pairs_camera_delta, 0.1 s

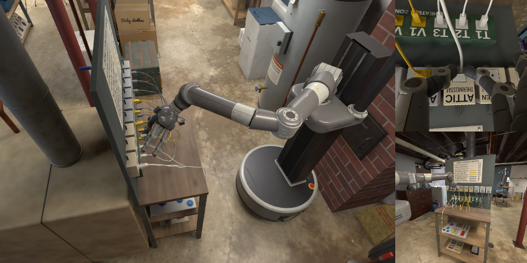R -226 13 1102, -71 61 35, 28 71 -65, 8, tips 0 -18 175, 30 95 176, 0 14 177, -30 95 176. Base. Camera 1919, 3 -63 -77

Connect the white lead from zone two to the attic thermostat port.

position x=-2 y=+0 z=-1 rotation rx=-0.1 ry=-0.2 rz=+0.1 grip=-8 thumb thumb_x=+0 thumb_y=+20 thumb_z=-9 index index_x=+0 index_y=+0 index_z=+0 middle middle_x=+0 middle_y=-31 middle_z=-16 ring ring_x=+0 ring_y=+0 ring_z=+0
